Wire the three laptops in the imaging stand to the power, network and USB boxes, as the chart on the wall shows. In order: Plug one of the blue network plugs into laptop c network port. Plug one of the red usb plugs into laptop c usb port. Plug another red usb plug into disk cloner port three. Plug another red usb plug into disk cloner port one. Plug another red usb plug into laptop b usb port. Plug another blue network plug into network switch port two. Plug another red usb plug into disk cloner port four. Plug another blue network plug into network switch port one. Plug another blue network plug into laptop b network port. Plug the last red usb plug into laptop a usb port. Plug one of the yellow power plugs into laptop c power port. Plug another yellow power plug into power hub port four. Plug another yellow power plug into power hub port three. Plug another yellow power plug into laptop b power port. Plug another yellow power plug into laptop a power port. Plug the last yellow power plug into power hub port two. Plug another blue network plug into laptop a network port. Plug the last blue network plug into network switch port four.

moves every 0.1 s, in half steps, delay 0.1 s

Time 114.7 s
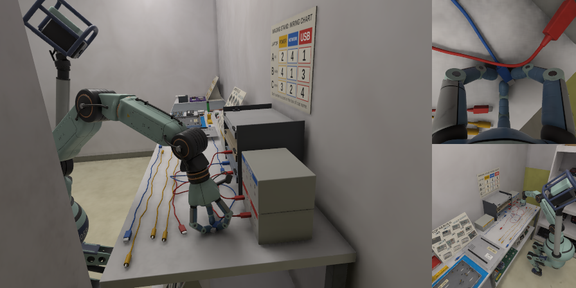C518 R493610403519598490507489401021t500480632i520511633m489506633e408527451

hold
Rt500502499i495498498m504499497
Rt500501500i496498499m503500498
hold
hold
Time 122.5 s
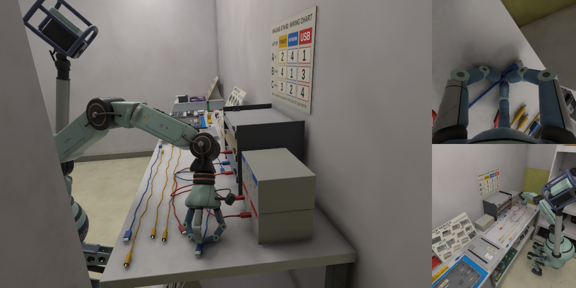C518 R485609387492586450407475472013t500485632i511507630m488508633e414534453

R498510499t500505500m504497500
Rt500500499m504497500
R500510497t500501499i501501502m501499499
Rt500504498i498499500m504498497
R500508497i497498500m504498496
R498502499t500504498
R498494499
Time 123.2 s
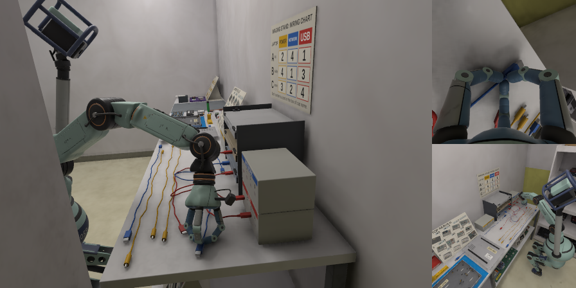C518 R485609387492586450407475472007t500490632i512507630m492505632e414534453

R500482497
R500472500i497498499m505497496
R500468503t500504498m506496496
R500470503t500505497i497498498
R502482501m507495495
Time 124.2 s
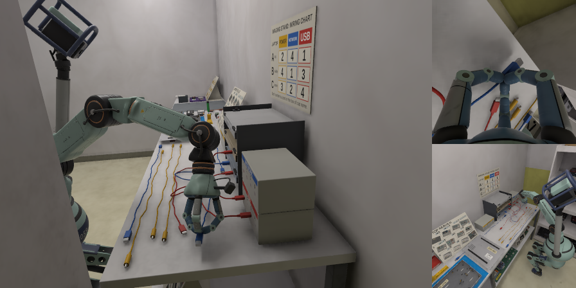C518 R485602387492586450407475472002t500491633i508504629m493506633e413532454

R506486515504488501500t500505497i499500500m507494495
R504482517507484501500
R506486515512478502500
R507486514514472501500
R506484515514468501500
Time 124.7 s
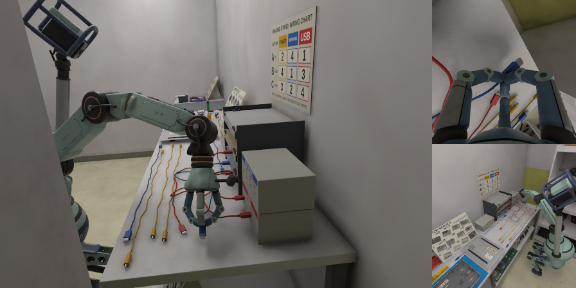C518 R487598391497589455413476457002t500491633i508504629m493506633e411529455

R503484515514466501500t500506496i497499499m508493494
R504484514514464501500t500507496i497498499m509493493
R506486515513464500500t500508495i496498498m510492492
R506486515511464499500
R506484515510464498500i496498497
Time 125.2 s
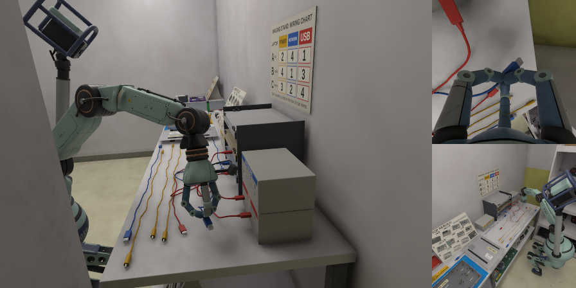C518 R489594395509594468432482429001t500492633i507504629m493506634e407524455

R506484515508464496500
R506484515508464496500
R504484517507464495500
R504484517506462492500
R506482515506462492500
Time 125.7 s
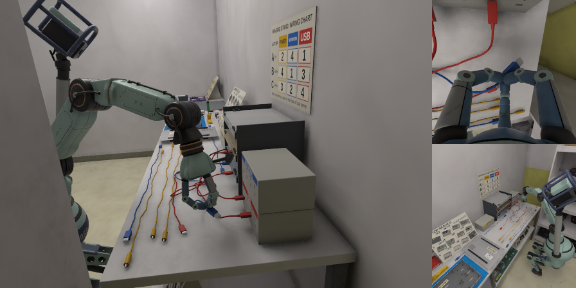C518 R491590400522595479460489409001t500492633i507504629m493506634e403519455

R506486515504464493500
R506486515502464491500
R504484517500464490500t500506496i498499499m508493494
R506484518499464489500
R508482519497464487500
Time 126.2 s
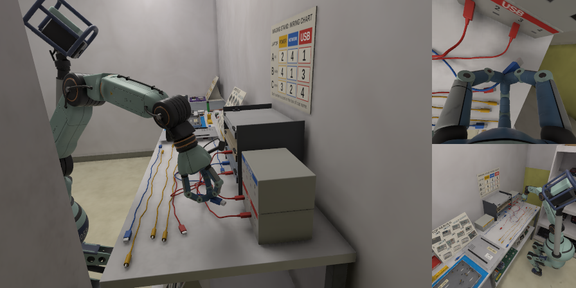C518 R492586405534593491493493401001t500492633i507504629m493506634e398515456

R507484516497464487500
R507486516496464486500
R509486515496466486500
R510486516493468486500
R511488515493470486500
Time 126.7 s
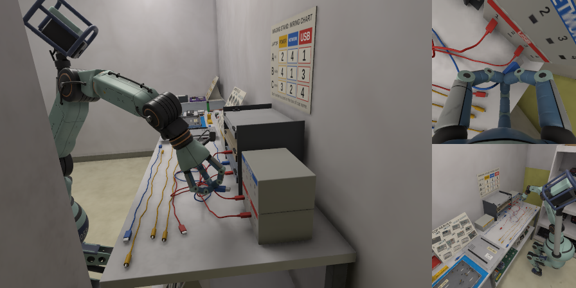C518 R495582410547588500524488404001t500492633i507504629m493506634e395512457

R510490513492472488500
R511490512492476488500
R517490514495482491500
R521492515496486492500
R527496512498490493500
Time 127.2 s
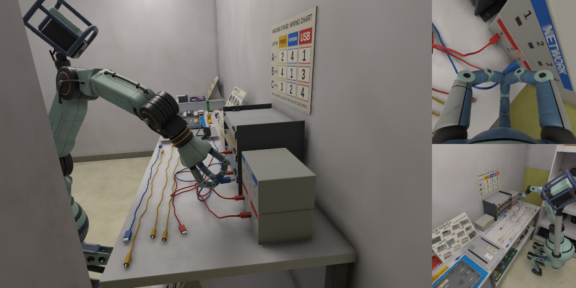C518 R499579414555583506543478413001t500492633i507504629m493506634e393511457

R528498507499494494500
R517502504
R506502499
hold
hold
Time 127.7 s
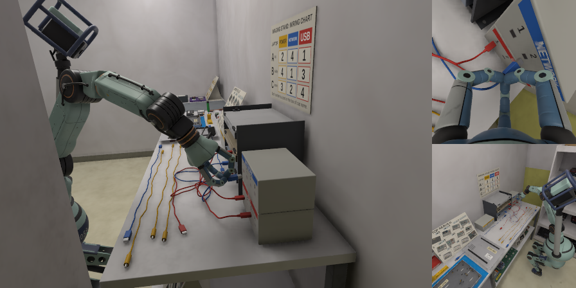C518 R504578415557581508546476414001t500492633i507504629m493506634e396513457

R500500500
R504498501
R509498502
R512500502
R512498502
R510502500
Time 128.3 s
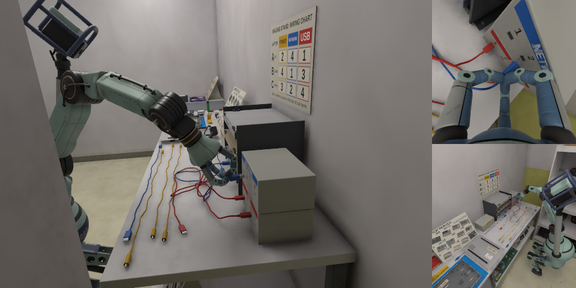C518 R506578415557582508546476414001t500492633i507504629m493506634e397514456

R507506498
R507508495
R507506495
R507502501497500500500
R506496505
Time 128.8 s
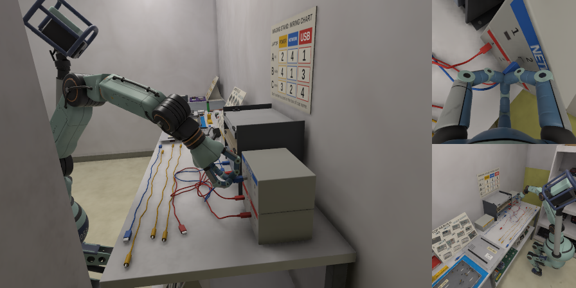C518 R507580414557582507546476414001t500492633i507504629m493506634e398515455

R509496505500502500500
R510498503500504500500t500507495i497498498m509493493
R513500503497504500500t500508494i496498497m510492491
R513498503i495497497m511492491
R514500501
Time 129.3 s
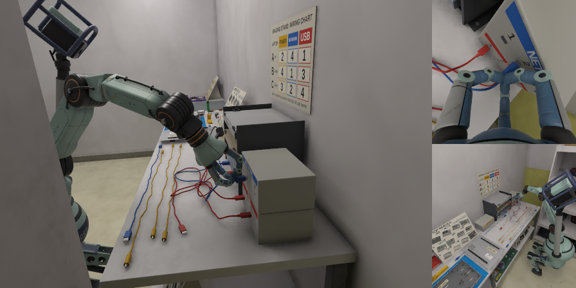C518 R509579415557582505544474414001t500492633i507504629m493506634e399516456

R516502503
R516502503i496498497
R514502501
hold
R512502502
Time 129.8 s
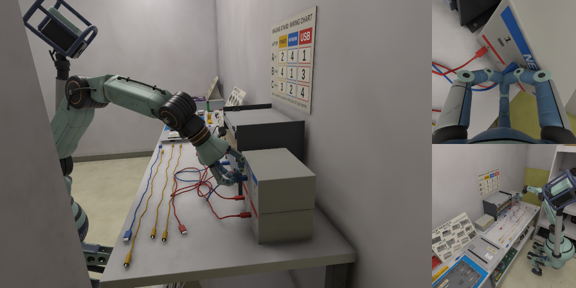C518 R511579415557582504544474414001t500491633i506503629m492505634e401517455

hold
R509502502
R499502502t500505496i499500499m507495494
R484500500t500497498i505504501m498500497
R466486498t500489500i511507503m490504499
R448468494502502501500t500487501i511507504m488504500
R442476491502512507500t500490501i508504502m490505501
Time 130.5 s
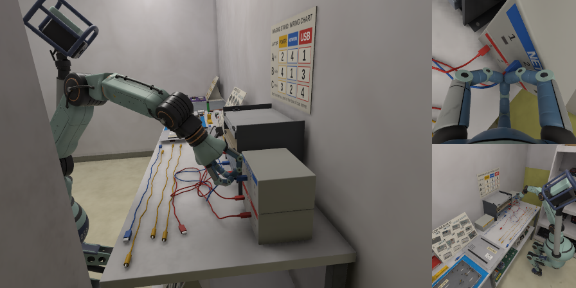C518 R508578415557582505544474414008t500488632i510506630m491506631e398514457

R444500493504526514500t500496500i504502501
R451518493506540518500m498501500
R457526496505552519500
R458532494502556517500
R457532496499558514500
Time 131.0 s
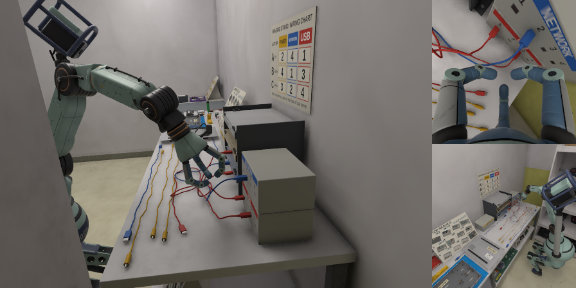C518 R493578413547588493520482404027t500478633i518511633m481511633e390507462

R457532496497558510500
R457534496495558506500
R454538496493558502500
R453540495491558498500
R457540496489552494500
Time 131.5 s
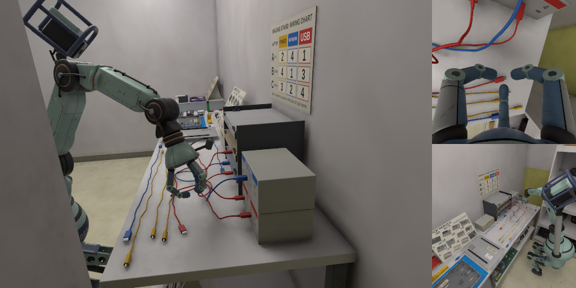C518 R480588411531590469469479407027t500478633i519511633m481511633e387505467

R463542495491546492500
R468542497492536494500
R476544498495526496500
R486542499497516500500
R494536498501506506500
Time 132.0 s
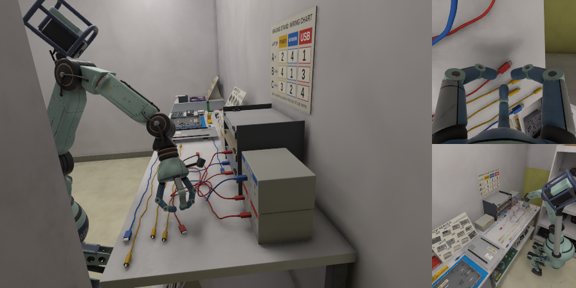C518 R471599409521586453436476427027t500478633i519511633m481511633e388504470

R498524499
hold
hold
hold
R498502499t500506500i496498500m504498500
R498504496500504500500
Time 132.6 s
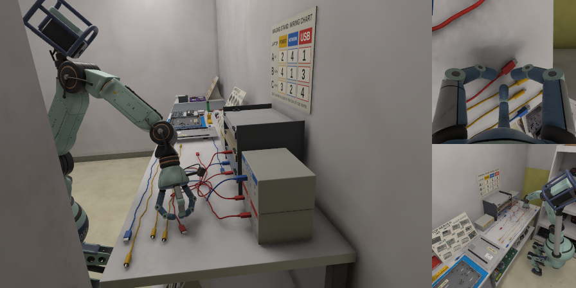C518 R470604409518586453435475429027t500478633i519511633m481511633e390506469

R498508496500506500500i496497500m504498500
R499508494500506500500t500501499i498499499m502499499
R499508494500506500500t500501500i498499500m502499500
R499508494t500501499i497498498m503498498
R500508497498504499500t500504497i494497496m506497496
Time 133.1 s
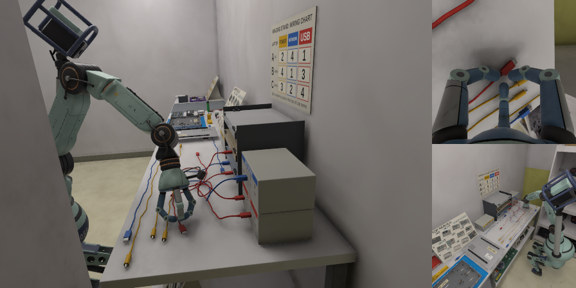C518 R470606408516586452431475432017t500484632i514508632m485508632e392507468

R500508497t500500501i500500501m500500501
R498510499t500499501i502501502
R498510499
R500510500
R502510501
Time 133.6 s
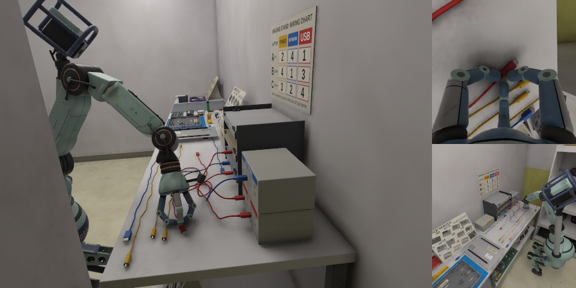C518 R469608407515586451430475433014t500485632i513507633m487508633e393508468

R500510500
Rm499499500
hold
hold
R501508498501500498500t500504501i496498500m503496501
R501510498
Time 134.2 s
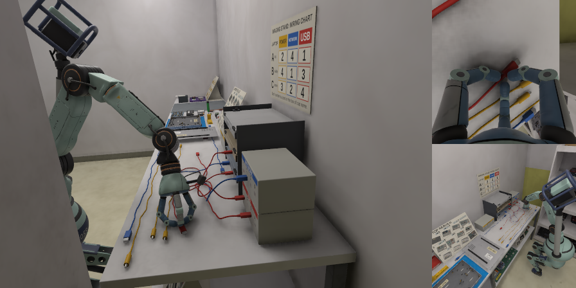C518 R469609407515586452430475433015t500485632i513508633m488509632e393508467

Rt500504501i495497500m503496500
Rt500504500i495497500m504496500
Rt500500499m504495500
Rt500499499m504496499
R501504498i495496499m504495499
